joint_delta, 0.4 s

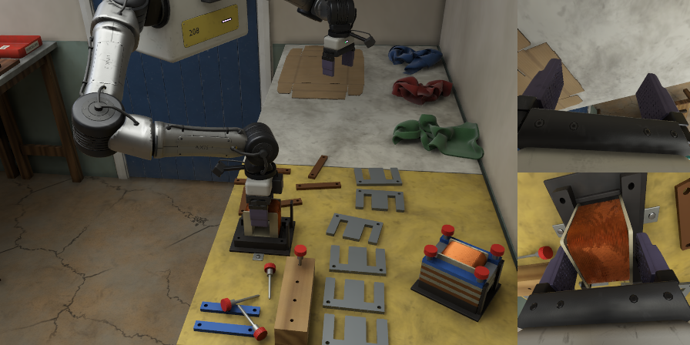R joints 60 48 -83 101 67 -78 21, 488 -256 79, 1 0 -100, -54 84 -1, 74. L joints -19 62 7 144 64 -103 44, 262 364 179, 0 0 -100, 0 -100 0, 94. Torso joints 404. Base. Camera 1146 -953 793, -58 61 -54, 74 67 -4

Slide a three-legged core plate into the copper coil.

R520512514529519470511520 L500500500500500500500500 B500500500
